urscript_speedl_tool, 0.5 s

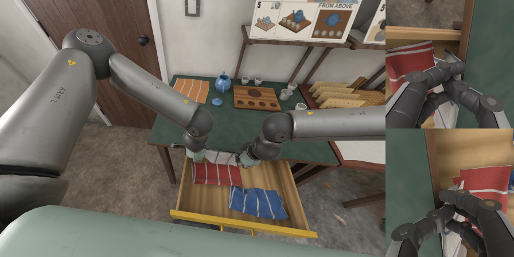R 223 572 291, 4 94 34, -12 34 -93, 0, tips 0 -3 141, 23 -3 142, 0 14 147, -23 0 143. L 17 572 320, 4 94 34, 12 -34 93, 0, tips 0 -1 141, 23 10 141, 0 -18 146, -23 -2 144. Base. Camera 1375, 0 78 62, 100 0 0

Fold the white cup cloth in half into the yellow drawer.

speedl(in_tool([-0.001, 0.013, 0.025, 0.06, 0.01, 0.00]), a=5) # right
rq_move(255) # right
set_thumb([0.000, 0.000, 0.000]) # right
set_index([0.000, 0.000, 0.000]) # right
set_middle([0.000, 0.000, 0.000]) # right
set_ring([0.000, 0.000, 0.000]) # right
speedl(in_tool([0.000, -0.014, 0.024, -0.07, 0.00, -0.01]), a=5) # left
rq_move(255) # left
set_thumb([0.000, 0.000, 0.000]) # left
set_index([0.000, 0.000, 0.000]) # left
set_middle([0.000, 0.000, 0.000]) # left
set_ring([0.000, 0.000, 0.000]) # left
set_base([0.000, 0.000, 0.000])
